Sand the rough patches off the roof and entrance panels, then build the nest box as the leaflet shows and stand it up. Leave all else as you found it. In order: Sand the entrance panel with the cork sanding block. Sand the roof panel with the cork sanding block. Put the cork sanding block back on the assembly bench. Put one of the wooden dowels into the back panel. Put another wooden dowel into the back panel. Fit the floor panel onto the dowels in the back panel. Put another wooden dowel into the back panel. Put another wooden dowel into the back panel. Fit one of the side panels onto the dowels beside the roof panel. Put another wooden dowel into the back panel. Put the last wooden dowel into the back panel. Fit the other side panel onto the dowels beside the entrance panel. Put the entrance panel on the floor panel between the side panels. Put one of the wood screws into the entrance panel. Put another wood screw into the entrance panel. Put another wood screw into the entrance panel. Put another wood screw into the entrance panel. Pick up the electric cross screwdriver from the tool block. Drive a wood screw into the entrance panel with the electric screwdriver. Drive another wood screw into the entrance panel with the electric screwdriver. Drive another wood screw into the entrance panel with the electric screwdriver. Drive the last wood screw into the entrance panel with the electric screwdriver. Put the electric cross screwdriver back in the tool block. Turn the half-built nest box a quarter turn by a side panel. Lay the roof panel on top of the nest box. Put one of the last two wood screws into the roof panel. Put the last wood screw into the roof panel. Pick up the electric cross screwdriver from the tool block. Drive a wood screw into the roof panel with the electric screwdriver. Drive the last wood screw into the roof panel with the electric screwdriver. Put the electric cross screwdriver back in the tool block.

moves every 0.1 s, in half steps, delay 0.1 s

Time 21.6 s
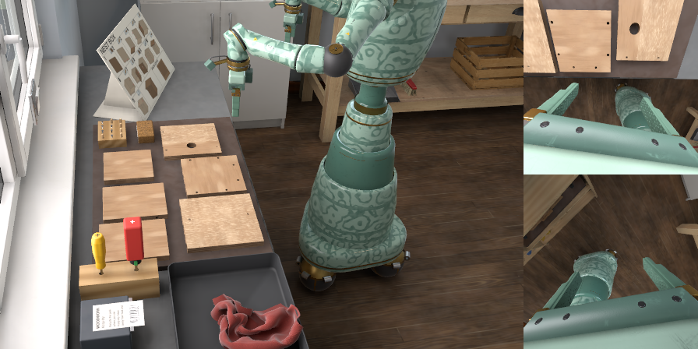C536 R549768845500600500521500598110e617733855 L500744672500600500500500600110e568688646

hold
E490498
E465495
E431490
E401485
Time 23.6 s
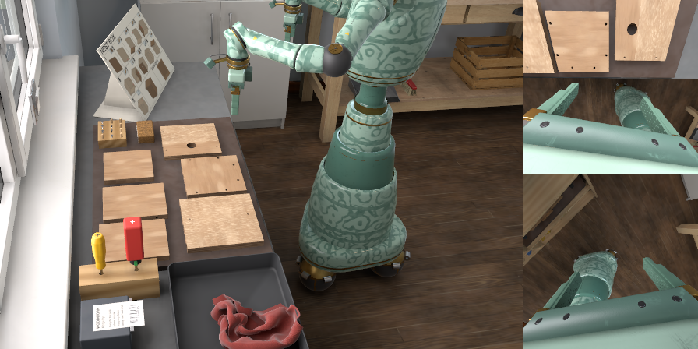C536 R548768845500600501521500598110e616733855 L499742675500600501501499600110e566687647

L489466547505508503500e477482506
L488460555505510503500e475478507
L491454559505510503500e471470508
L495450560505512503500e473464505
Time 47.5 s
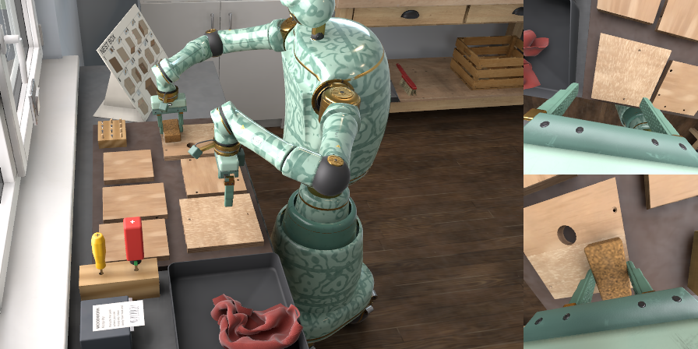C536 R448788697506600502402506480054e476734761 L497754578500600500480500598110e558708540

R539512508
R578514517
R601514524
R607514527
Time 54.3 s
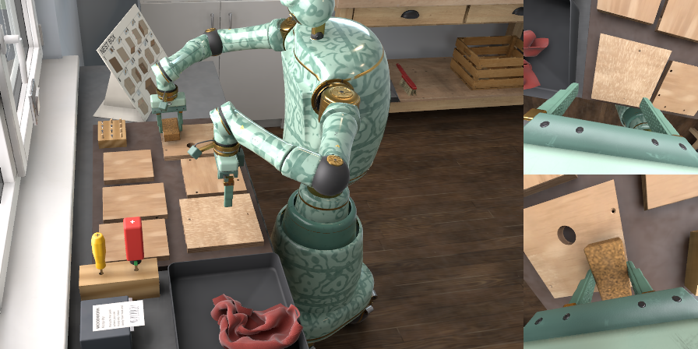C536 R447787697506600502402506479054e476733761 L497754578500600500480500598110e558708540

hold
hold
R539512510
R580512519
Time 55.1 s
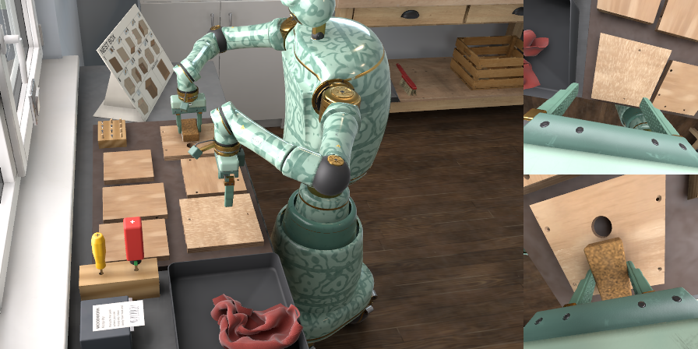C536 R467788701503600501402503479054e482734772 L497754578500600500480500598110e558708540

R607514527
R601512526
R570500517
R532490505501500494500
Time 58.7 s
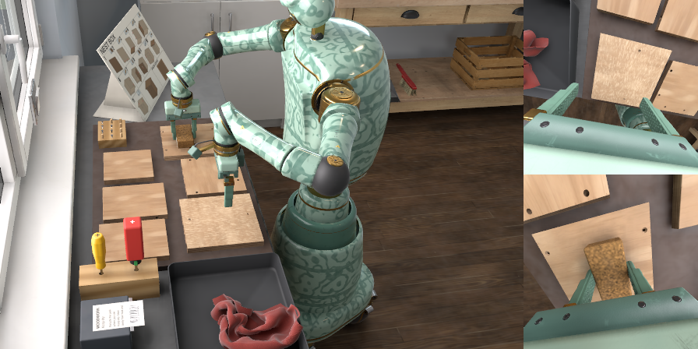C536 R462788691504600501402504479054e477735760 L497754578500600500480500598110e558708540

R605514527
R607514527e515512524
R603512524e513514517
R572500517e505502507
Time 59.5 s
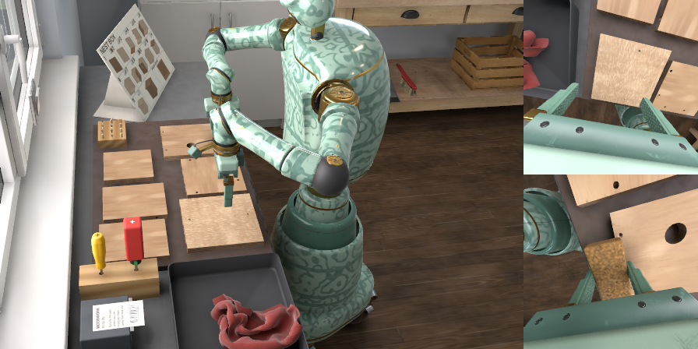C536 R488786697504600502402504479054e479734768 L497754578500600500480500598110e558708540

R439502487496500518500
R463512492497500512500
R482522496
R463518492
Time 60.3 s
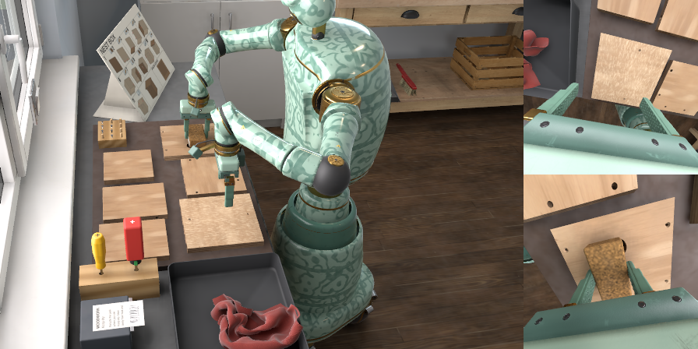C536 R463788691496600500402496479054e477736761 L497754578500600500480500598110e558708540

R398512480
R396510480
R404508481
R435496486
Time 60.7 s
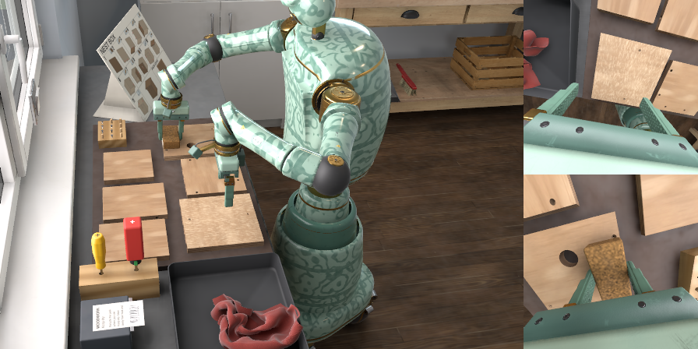C536 R442788687496600500402496479054e474736751 L497754578500600500480500598110e558708540

R475484495
R518482504501500496500
R551490511503500486500
R564498516504500482500
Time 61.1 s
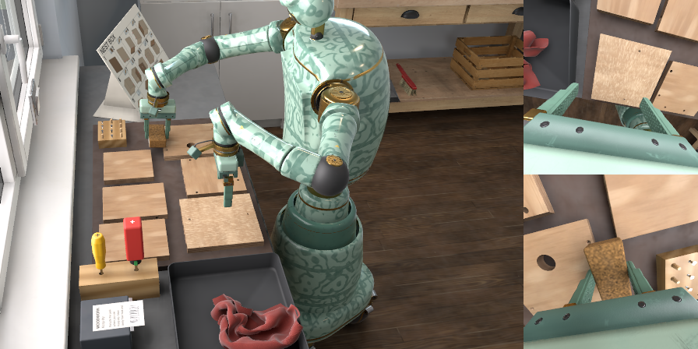C536 R438786686495600499402495479054e474734751 L496754578500600500480500598110e558708540

R563502513504500480500
R537514510
R512524503
R500518500
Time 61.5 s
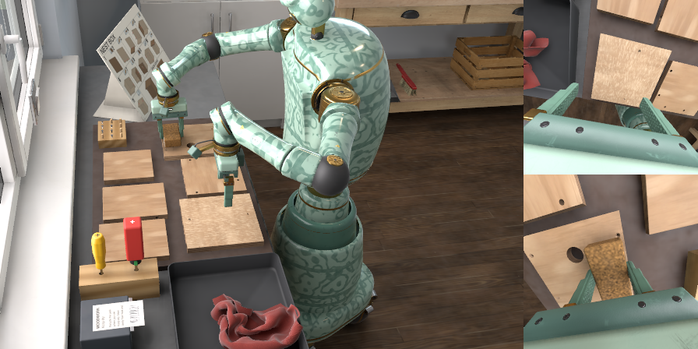C536 R449788688506600502402506479054e475734754 L497754578500600500480500598110e558708540

R500512500
hold
hold
R539512508
R580512517501500496500
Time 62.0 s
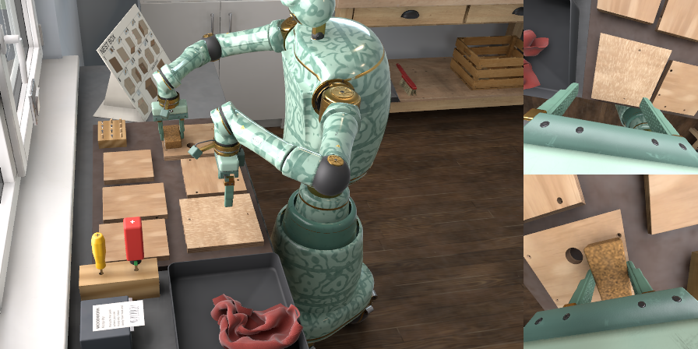C536 R450788688505600502402505479054e475735755 L497754578500600500480500598110e558708540

R603512524
R605512527e516512538
R605512527
R605514525
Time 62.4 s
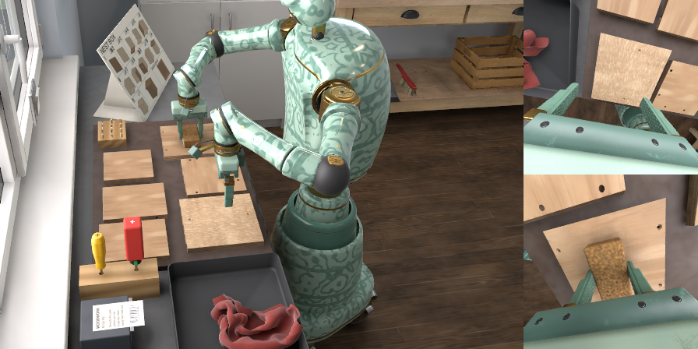C536 R467788692504600501402504479054e478735763 L497754578500600500480500598110e558708540

R607514525
R603512524504500493500
R572500517
R539482510
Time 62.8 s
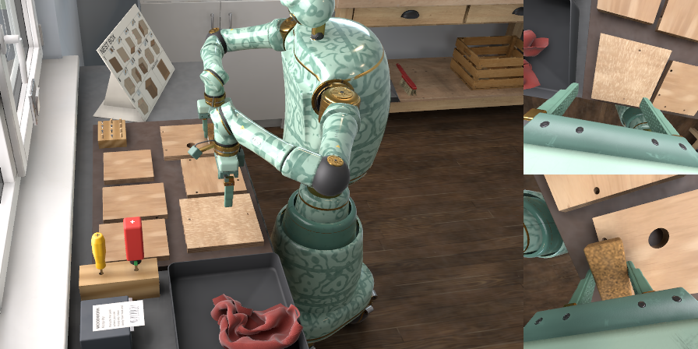C536 R487788696503600501402503479054e480735768 L497754578500600500480500598110e558708540

R514452503
R506432499e484454497
R502450500
R500480500
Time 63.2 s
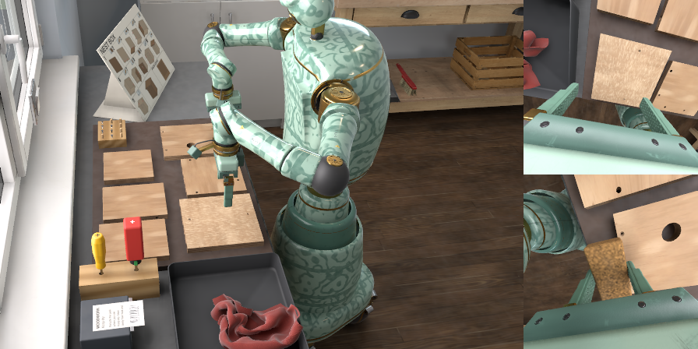C536 R492780697507600502402507479054e478729768 L496754578500600500480500598110e558708540

hold
hold
R466504513497500503500
R433512527496498507500
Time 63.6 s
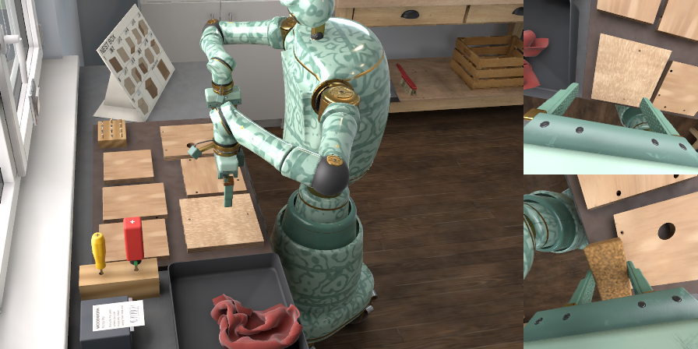C536 R491777697507600502402507479054e478727769 L496754578500600500480500598110e558708540

R422518532496500509500
R429520528497500512500
R455514517498500508500
hold
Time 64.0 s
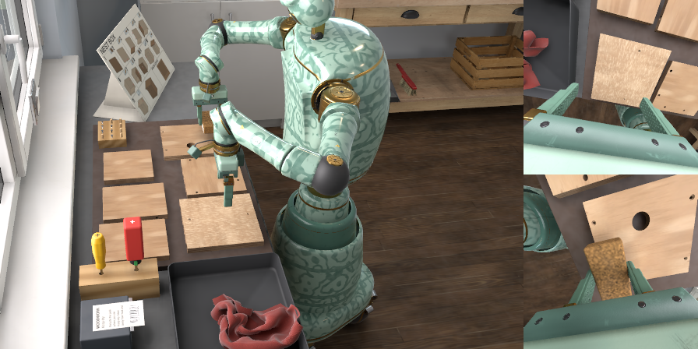C536 R476781703501600500402501479054e482730776 L496754578500600500480500598110e558708540

hold
hold
R504516501498500508500
R508534502495500515500
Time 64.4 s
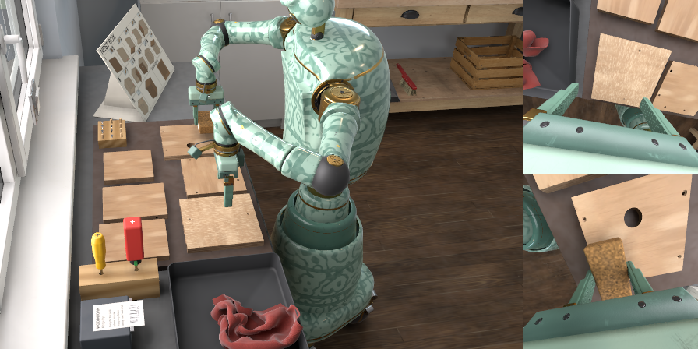C536 R475782704499600500402499479054e483731776 L496754578500600500480500598110e558708540

R508538502
R504532501
R500520500
hold
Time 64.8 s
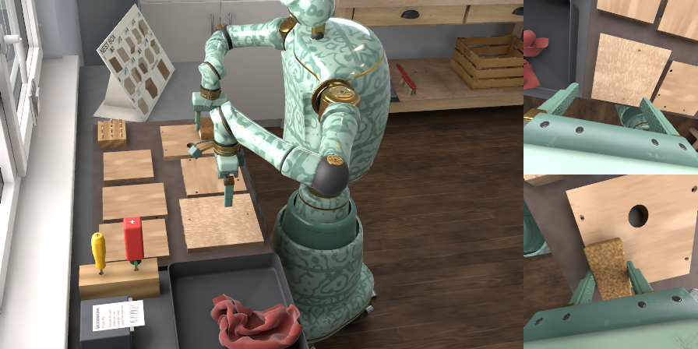C536 R477788704494600497402494479054e485735777 L497754578500600500480500598110e558708540

hold
hold
R459512489
R420510481e489516473
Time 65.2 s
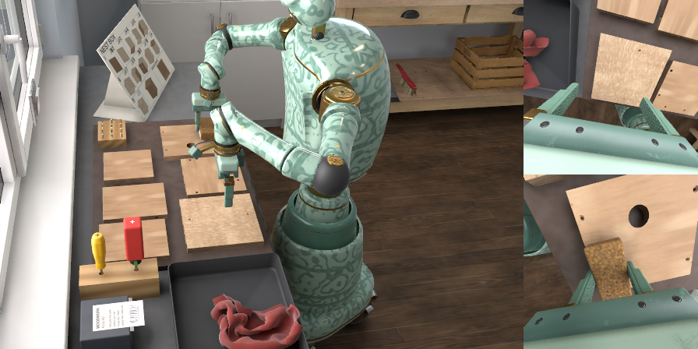C536 R476788704495600498402495479054e485735777 L497754578500600500480500598110e558708540

R397510476
R396508478
R398508480
R398506480
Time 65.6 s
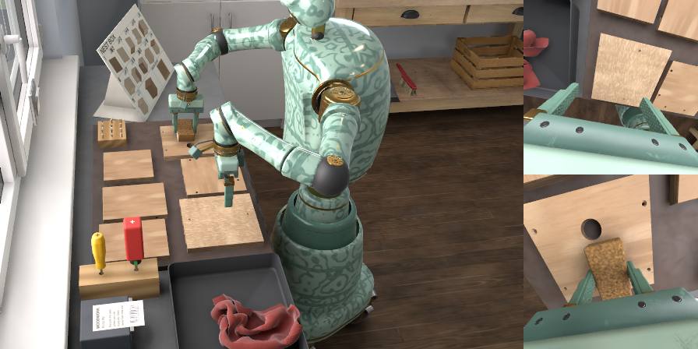C536 R453788698495600498402495479054e480736768 L497754578500600500480500598110e558708540

R398506478
R407504478
R437492487499500504500
R474482497
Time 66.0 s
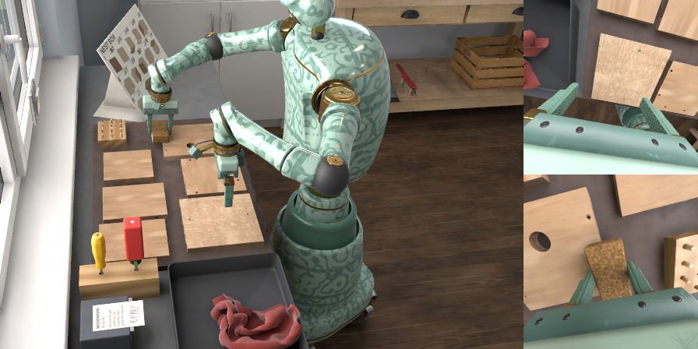C536 R436788695495600498402495479054e477736759 L497754578500600500480500598110e558708540

R517482506501500496500
R549490510503500486500
R565498514504500482500
R563502513504500480500
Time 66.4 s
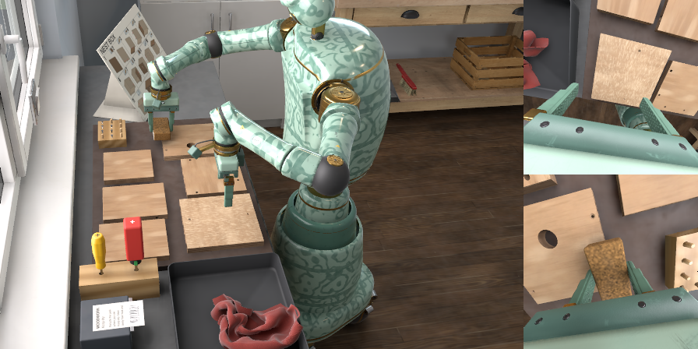C536 R443786696501600499402500479054e476734761 L496754578500600500480500598110e558708540

R539514510503500486500
R514522503
R500518500
hold
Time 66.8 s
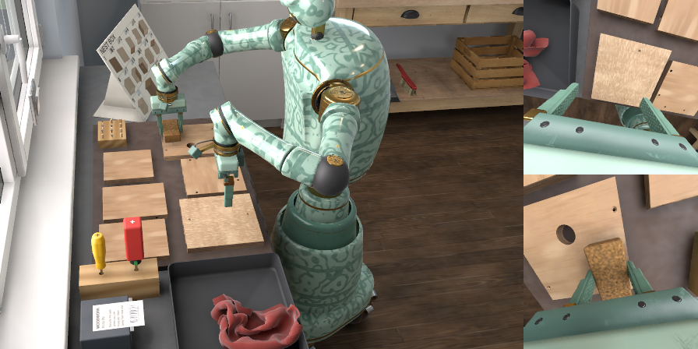C536 R447788697506600500402506479054e477734762 L497754578500600500480500598110e558708540

hold
hold
R539508508
R578510517
R603510524
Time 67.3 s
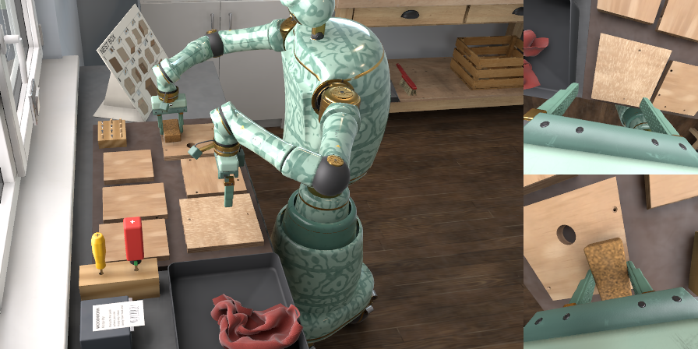C536 R452788698505600500402505479054e479735766 L496754578500600500480500598110e558708540

R605510527e523508544
R603510524e523510538
R603512524
R607512525
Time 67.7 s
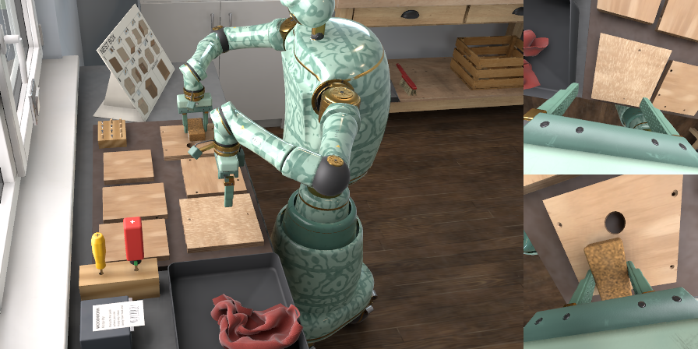C536 R472788702504600499402503479054e484735775 L497754578500600500480500598110e558708540

R601510526504500493500
R570500517
R535482509
R514452503
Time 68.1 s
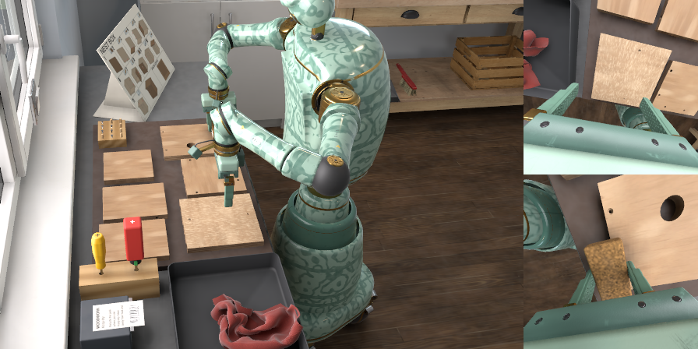C536 R489788706506600500402506479054e485734779 L497754578500600500480500598110e558709540

R506432501
R504450501
hold
hold
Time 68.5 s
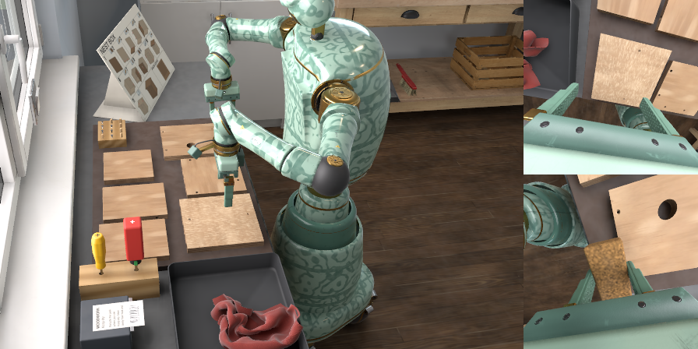C536 R490777707507600501402507479054e483727779 L497754578500600500480500598110e558708540

R500500500
R497498503
R485498521
R468498542
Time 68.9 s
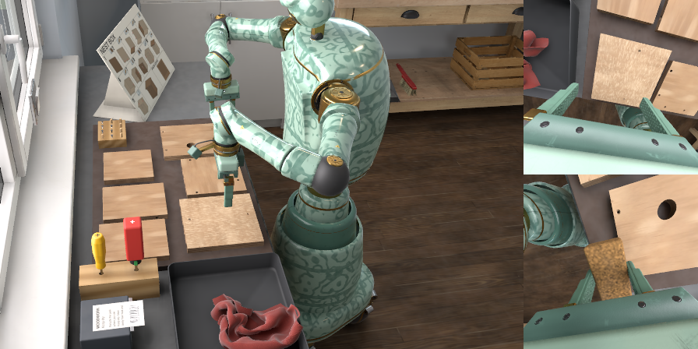C536 R489777707507600501403507479054e484727780 L497754578500600500480500598110e558708540

R462500555
R464500552
R477500532
hold
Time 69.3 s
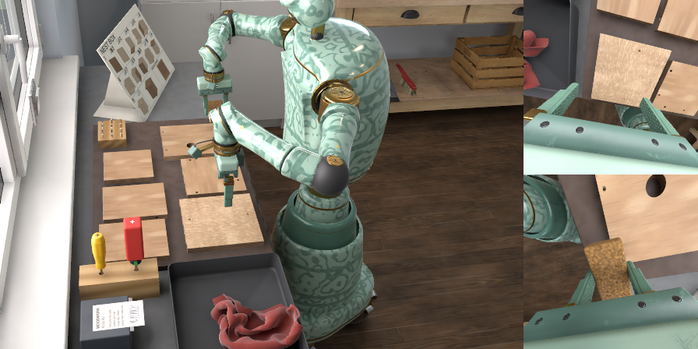C536 R483778717507600500403507479054e490725788 L496754578500600500480500598110e558708540

R500498502
hold
hold
B500505500
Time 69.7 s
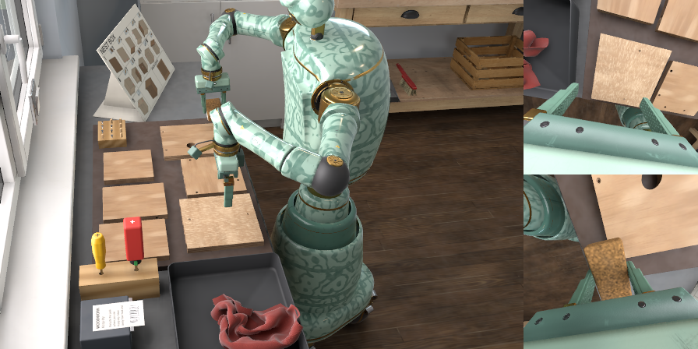C536 R482778718507600501402507479054e491725789 L497754578500600500480500598110e558708540

B501514500
B503525500
B504535500
B504544500
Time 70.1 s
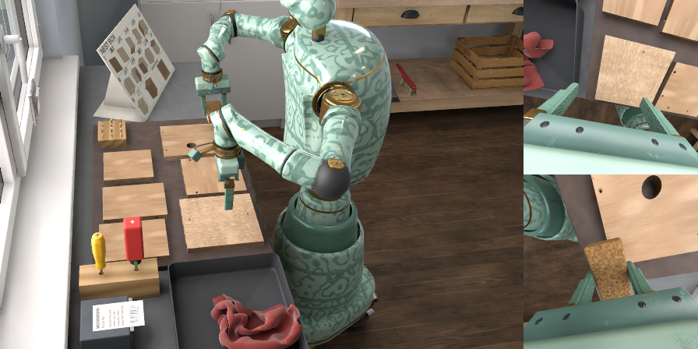C536 R482778713507600500402507479054e491725783 L497754573500600500480500598110e558708535

B504550500
B505555500
B506559500
B506561500
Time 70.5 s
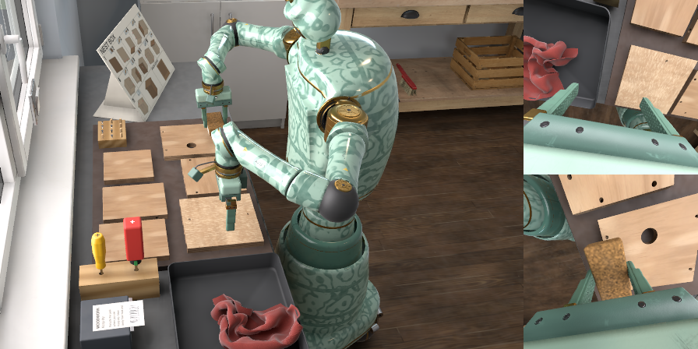C536 R485777689507600501402507479054e494725757 L500754549500600500480500598110e561708508

B506560500
B506558500
B505553500
B504547500
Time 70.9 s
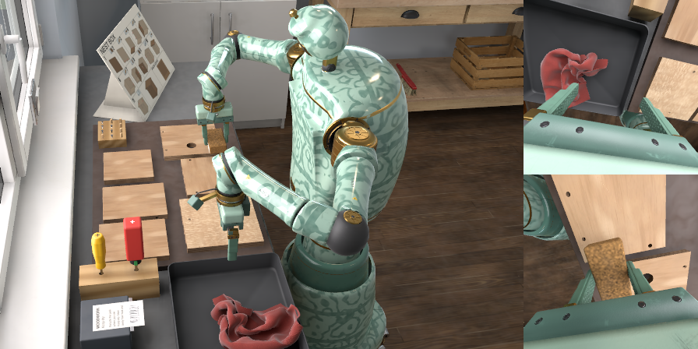C536 R487777667507600501402507479054e496725738 L502754527500600500480500598110e563708489

B503539500
B503529500
B502519500
R499500504498500500500
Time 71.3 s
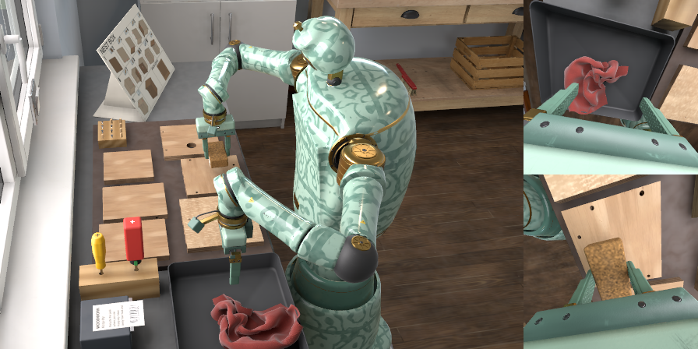C536 R489777649507600501402507479054e498725720 L504754509500600500480500598110e565708471

hold
hold
hold
hold
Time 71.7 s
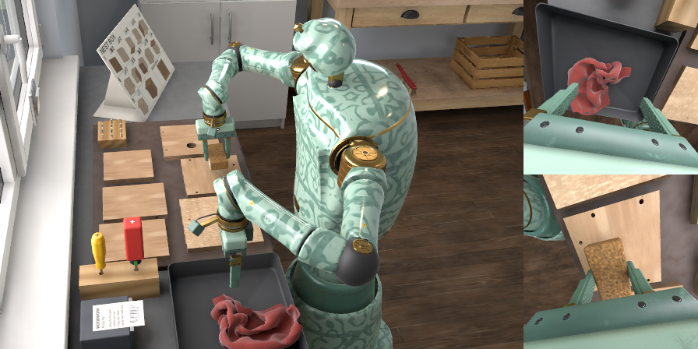C536 R489778648507600500402507479054e498725719 L504754509500600500480500598110e565708471

hold
hold
R511500466500478502500
R523502431500456502500
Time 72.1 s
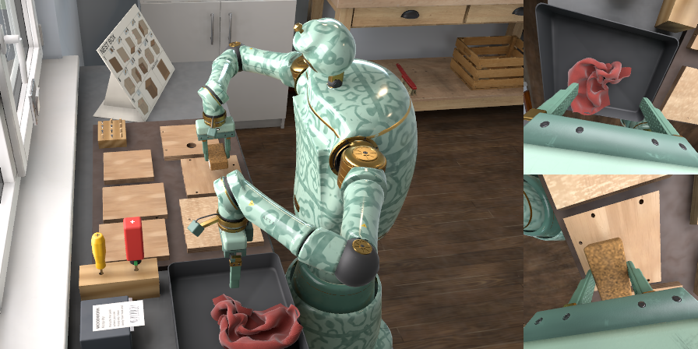C536 R489778648507600500403507478054e496726717 L504754509500600500480500598110e565708471

R529504414500446502500
R528504416500448502500
R528502416497446503500
R528502416498446502500
